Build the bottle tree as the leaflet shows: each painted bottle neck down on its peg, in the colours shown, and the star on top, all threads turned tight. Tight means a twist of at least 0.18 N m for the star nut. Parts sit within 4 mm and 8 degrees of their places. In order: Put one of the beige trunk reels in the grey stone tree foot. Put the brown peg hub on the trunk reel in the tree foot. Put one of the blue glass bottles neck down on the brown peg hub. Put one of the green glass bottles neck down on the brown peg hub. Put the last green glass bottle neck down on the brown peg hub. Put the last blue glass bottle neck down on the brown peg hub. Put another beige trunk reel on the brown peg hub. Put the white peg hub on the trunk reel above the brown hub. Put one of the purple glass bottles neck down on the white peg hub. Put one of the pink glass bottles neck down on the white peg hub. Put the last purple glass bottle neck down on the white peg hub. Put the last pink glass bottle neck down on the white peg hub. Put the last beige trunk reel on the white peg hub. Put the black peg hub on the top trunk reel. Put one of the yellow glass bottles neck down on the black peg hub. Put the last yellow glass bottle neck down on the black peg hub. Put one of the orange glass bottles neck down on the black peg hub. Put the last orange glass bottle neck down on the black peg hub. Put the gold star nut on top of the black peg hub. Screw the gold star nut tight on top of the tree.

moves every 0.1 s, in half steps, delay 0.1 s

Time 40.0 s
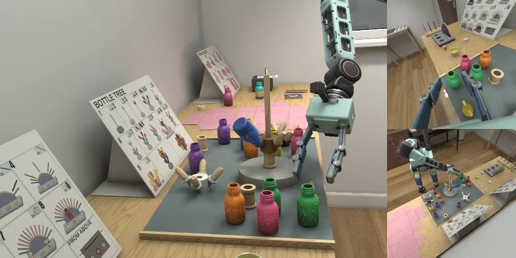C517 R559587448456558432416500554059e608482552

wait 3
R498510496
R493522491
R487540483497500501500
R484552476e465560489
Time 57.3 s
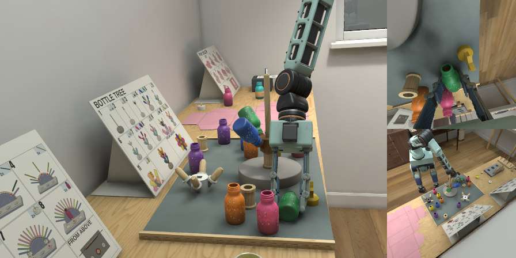C517 R546607452483582446595500470043e596473511

hold
R502500501
hold
hold
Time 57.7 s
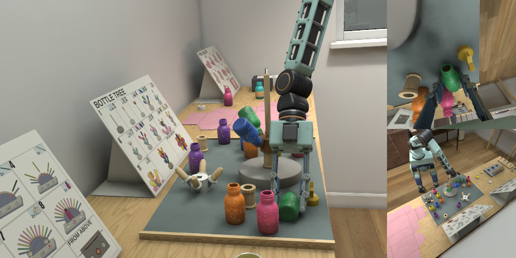C517 R546607452482582446595500469042e596473511

hold
R500498500500500500511
hold
R500498500506500497500
R500500500515500495500
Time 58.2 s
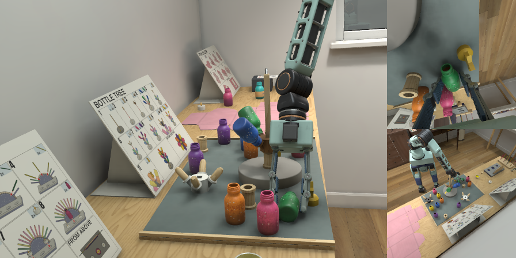C517 R546607452483583447595500469053e596473511

R500500496523498493500
R499500497532500489500
R498498496539500488500
R499498495542500488500
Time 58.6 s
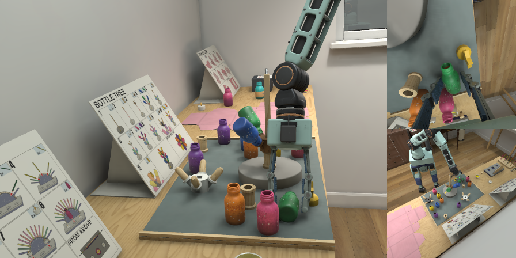C517 R546606452489592463595499469054e599469491

R499498495549500485500
R499500495554500483500
R497502494559500483500
R498502496560502484500
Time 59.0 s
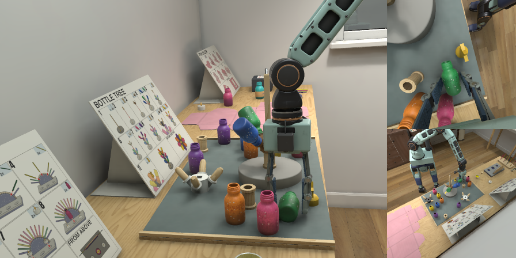C517 R545606451500600498595499469054e608474460

R498502496556500484500
R499502497549500485500
R500504500534500490500
R500504500522500494479
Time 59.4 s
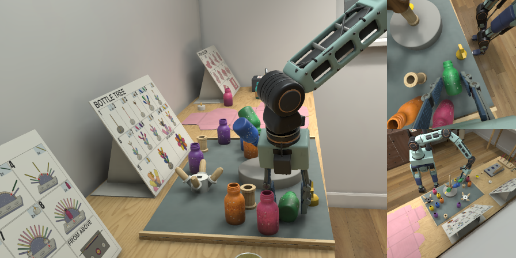C517 R544605450511593535595500468054e611494442

hold
R502504501503500499500
R502504501
R502502501
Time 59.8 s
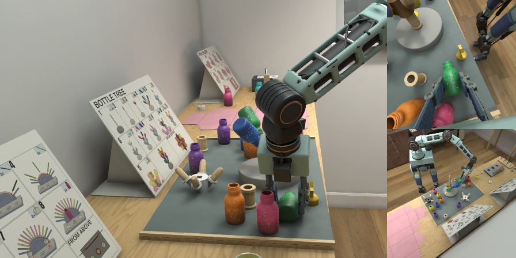C517 R544606450513590541595501468043e610501440

R502490501
R502472501498500499500
R505444508491496504500
R510426518481492509500
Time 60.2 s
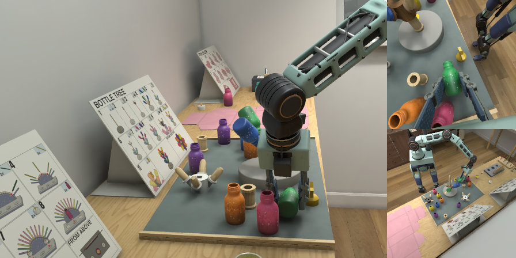C517 R544602450513591540595501469043e611499440

R516422528473490514500
R521430536467488517500
R526432539460484521500
R528432542459484522500
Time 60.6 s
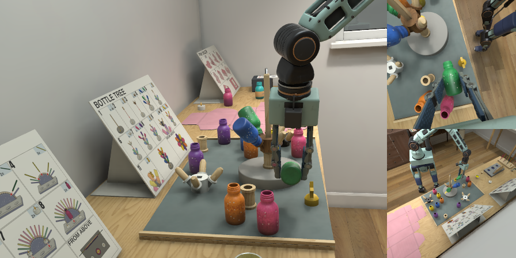C517 R548586457498598518597506477043e620471447

R529434545458484524500
R527440544460484525500
R524444542462484524500
R522452538468486523500
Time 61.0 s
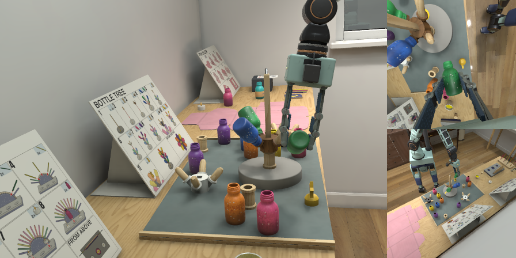C517 R555572466478597486597520485043e630444475

R517462533472488520500
R516466532474488520500e529480577
R514468531474488520500
R513472533474490520500
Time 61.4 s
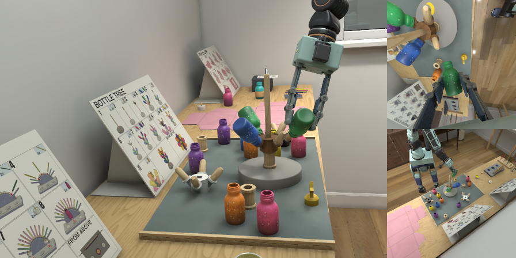C517 R559564473466587464594532488043e638436497

R506486541476490521500
R497502545479492520500
R489516538488496512500
R489522526497498505500
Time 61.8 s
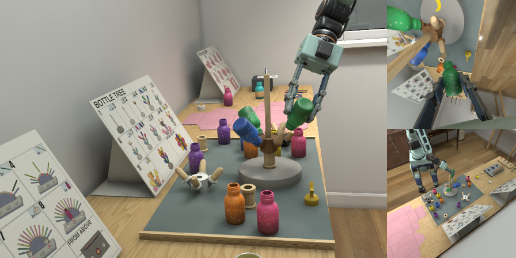C517 R560562481457574449589543487043e638436507

R494516510
hold
hold
hold
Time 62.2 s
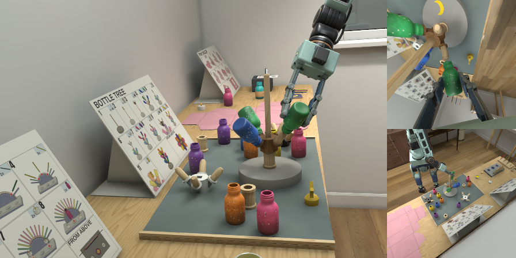C517 R559565483456573448589544488043e633439510

hold
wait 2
R498506508
R495512513503500499500
R493518517
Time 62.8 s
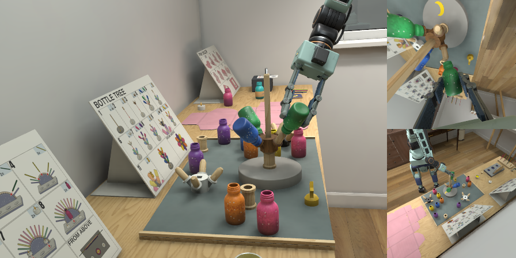C517 R558566484456574448589544488043e633439510

R493522517
R489526519
R488526521
R490524517
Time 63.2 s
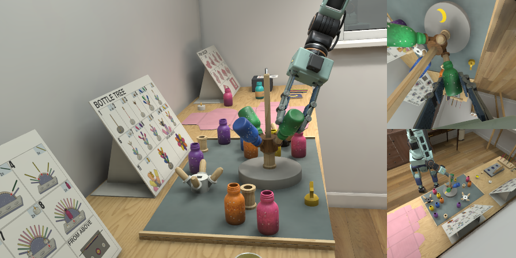C517 R556571488457574449589544488043e628442512

R494518515
R495510509
hold
hold
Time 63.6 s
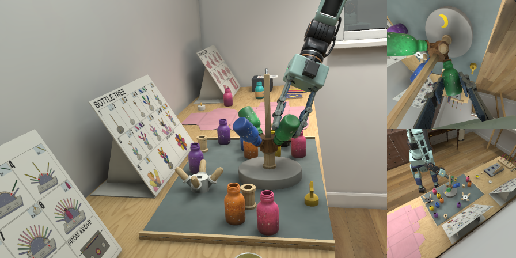C517 R555574491457574449589544488043e624445514

hold
R502498501500500500517
hold
R502498501
hold
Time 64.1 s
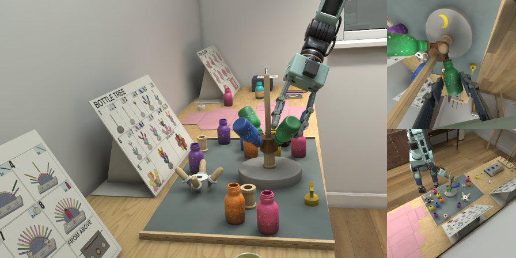C517 R555574491456574449589544488055e624444514

hold
hold
hold
R508490507
R517480519
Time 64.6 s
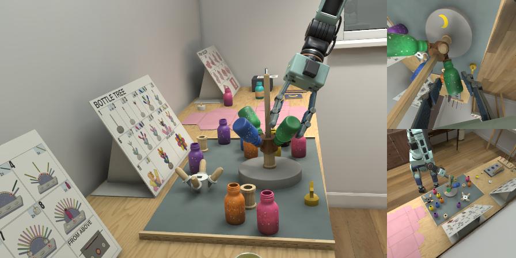C517 R555574491457574449589544488060e624444514

R533472543497504494500
R545472566494506487500
R534484592494510483500
R513500612493516477500
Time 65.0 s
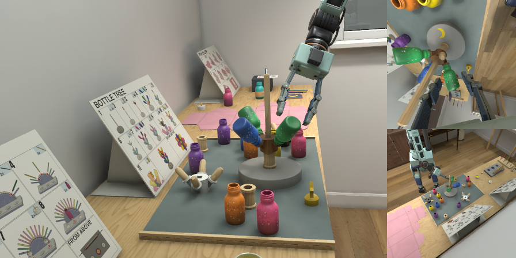C517 R563568502459575449591539484060e631441516

R486510617493518477500
R468512618493518480500
R460514618492518482500
R461518614494520483500
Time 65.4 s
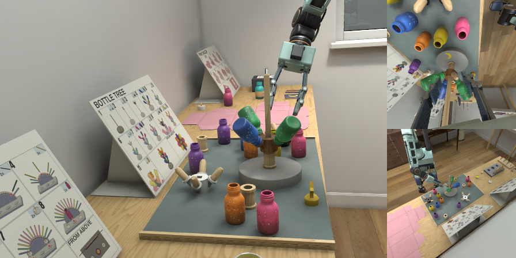C517 R559569527464579449593522470060e626445523

R459520613496520484500
R456520613495520485500e450564542
R454524612495522485500
R455528604495520485500
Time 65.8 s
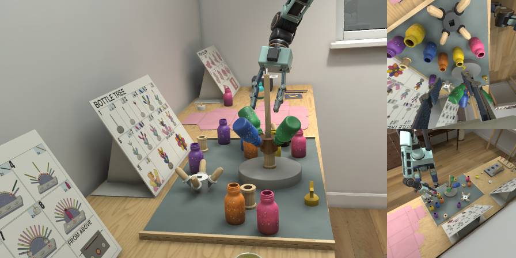C517 R550574553468581450589508456060e615458533

R460540583497518489500
R467552555500514493500
R478546522499508497500
R487536502
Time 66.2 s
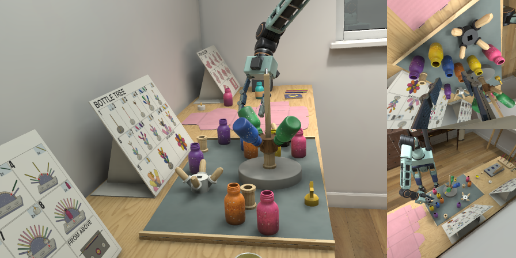C517 R542583568470582452584499446060e607474543

R494520494
hold
hold
hold
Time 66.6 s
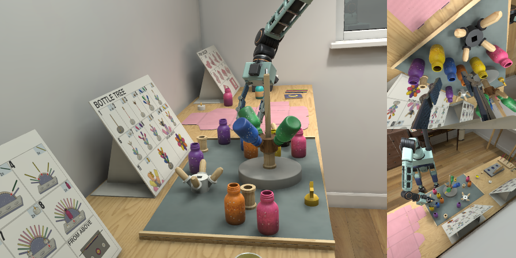C517 R541587568469582452584499445060e605478544

hold
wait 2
R497510498
R494522494
R491540488
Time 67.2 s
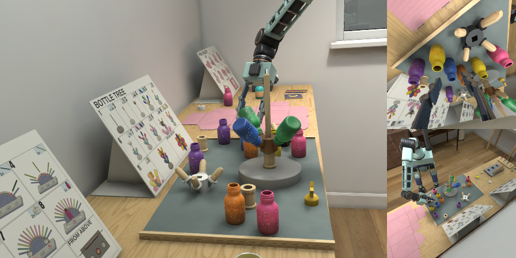C517 R541587568469582452584500445060e605478544

R489554484
R490554485
R493548489
R495534492
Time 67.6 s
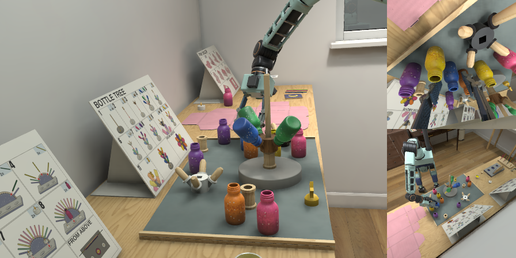C517 R539597565469582452584499445060e602484545

R496522495502500501473
R498510499
R499506497
hold
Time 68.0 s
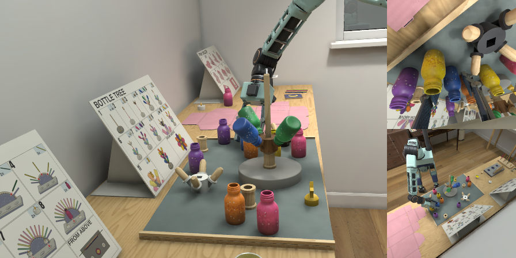C517 R538603564469582452584500446054e601487546

R500500500
hold
hold
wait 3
Re510496515
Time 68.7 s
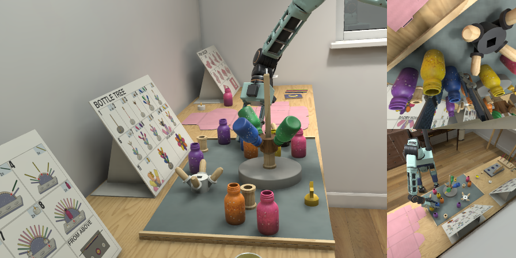C517 R538603563469582452584500445043e601487545

Re520492528
Re524494530
R502498501e524494530
R502486501e523486523
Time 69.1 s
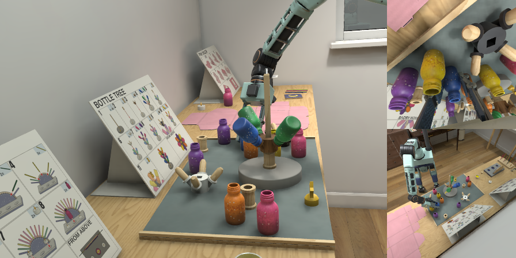C517 R538603563469582452584500446043e605486550

R503468499502500501500e519470504
R516442489509496501500e523436481
R531422474517490503500e533404457
R546410457526484506500
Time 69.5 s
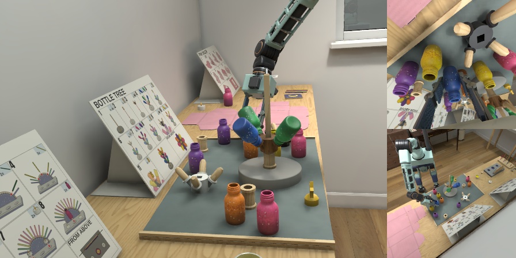C517 R540594562469584456585504447043e609479551

R557412443532480505500
R563424428535476504500
R563440417536474505500
R561458404536472505500
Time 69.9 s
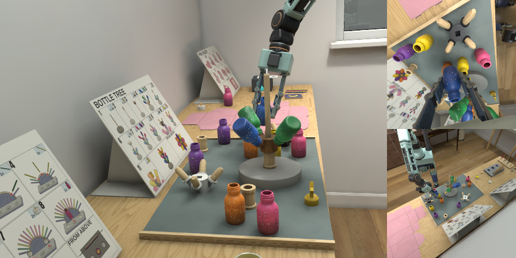C517 R553577548469591473591520464043e621453534

R556474398535472504500
R552488392533470503500
R551496391533472503500
R545502401531474502500
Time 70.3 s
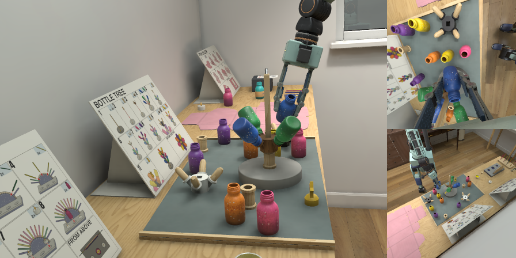C517 R565572526469595492595530490043e636438515

R538506416525478501500
R530510425522482499500e517492436
R523510437519484500500e511498439
R519508444519486500500e509502433
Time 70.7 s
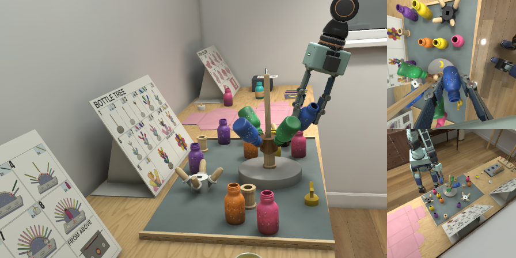C517 R572573508468595505594531511043e643434499

R516508449516488500500
R513510447518486501500
R510512443521486501500
R504514435525484501500e516528394
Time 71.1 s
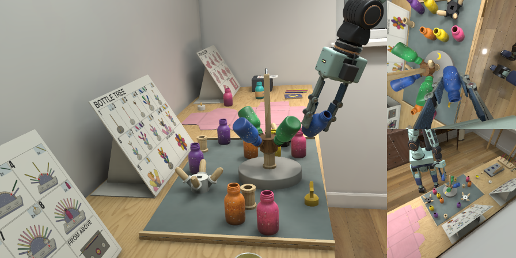C517 R576575497467593514592529525043e645435483

R491518420530480504500
R475524413536478505500
R453528410540478507500
R437534414540480507500e506602369
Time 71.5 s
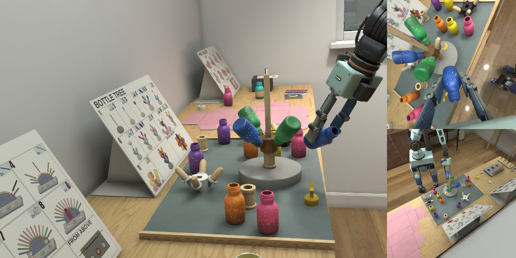C517 R572579480461587531587522545043e649445456

R426542424540482507500e483606399
R420552432539484509500e473618412
R419562436539484509500
R426568445535486507500
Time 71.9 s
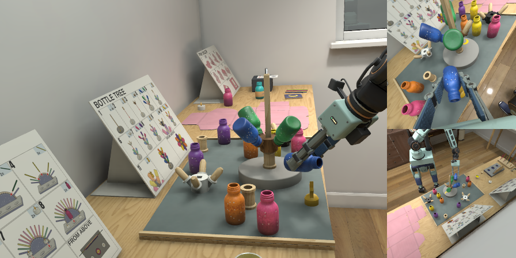C517 R555589464452572551579510560043e647469432

R436572455529490506500
R454566468521492503500
R474550485512496503500
R490532497503498502500
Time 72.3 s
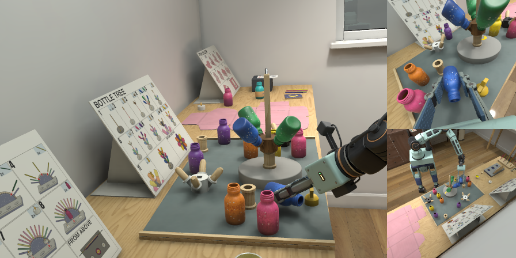C517 R543603455447558562575499566043e640497421

hold
hold
R500500500
hold
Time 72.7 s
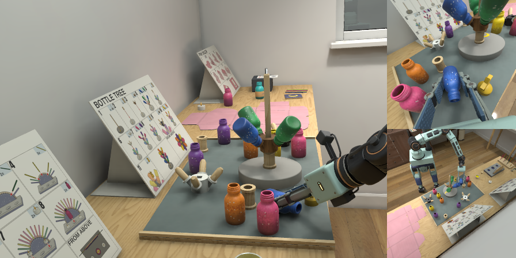C517 R542606455446557562575499566043e640502420

hold
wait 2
R500488500
R500474500
R500458500
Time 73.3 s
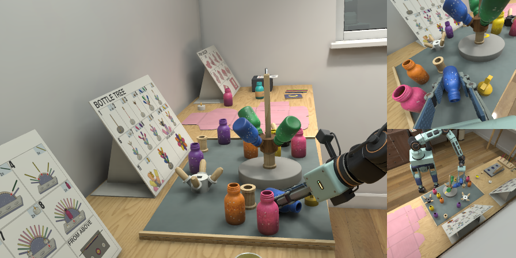C517 R542605455446557562575499566043e640502420

R500452500
R502470501
R500496500502498501500
R499524502
